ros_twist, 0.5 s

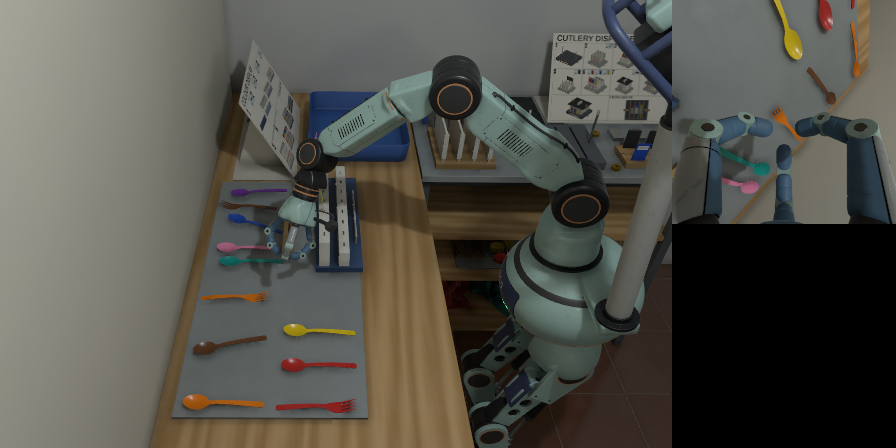R 635 32 969, 30 48 -82, 81 32 49, 28, tips 0 -22 132, 19 11 133, -19 11 133. Base. Camera 530 1086 1973, -1 -76 -65, -100 0 2

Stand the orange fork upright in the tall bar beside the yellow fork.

twist: {linear: {x: 0.192, y: 0.040, z: -0.087}, angular: {x: -1.07, y: -0.32, z: 0.75}}
gripper: {position: 0.028}
thumb: {thumb_x: 0.000, thumb_y: 0.000, thumb_z: 0.000}
index: {index_x: 0.000, index_y: 0.000, index_z: 0.000}
middle: {middle_x: 0.000, middle_y: 0.000, middle_z: 0.000}
cmd_vel: {linear: {x: 0.000, y: 0.000}, angular: {z: 0.000}}
